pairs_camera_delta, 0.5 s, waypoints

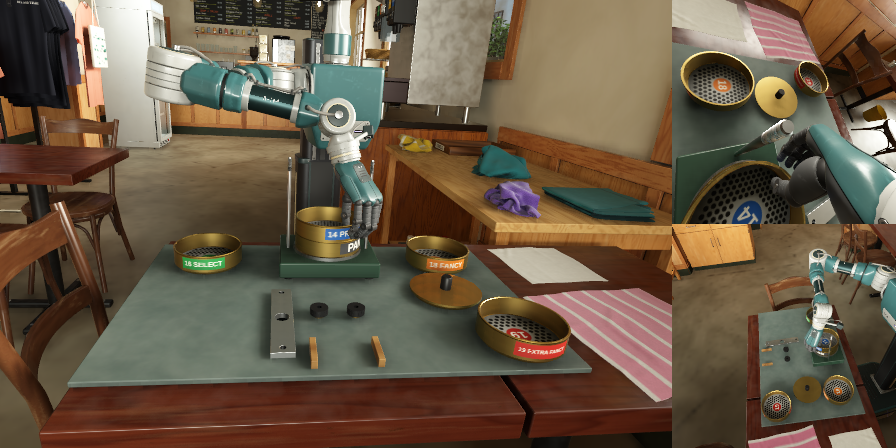R 37 6 887, -26 85 46, 74 48 -47, 22, tips 15 28 124, 21 66 125, 3 65 125, -13 65 121, -28 67 109. Base. Camera 412, 6 -94 -33

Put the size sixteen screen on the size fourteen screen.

position x=+0 y=-35 z=-12 rotation rx=+0.0 ry=+0.5 rz=+0.1 grip=+2 thumb thumb_x=+0 thumb_y=-1 thumb_z=+0 index index_x=+0 index_y=+1 index_z=+0 middle middle_x=+1 middle_y=+1 middle_z=+0 ring ring_x=+0 ring_y=+1 ring_z=+0 little little_x=+0 little_y=+1 little_z=+0 | base forward=+0 left=+0 turn_left=+0.0
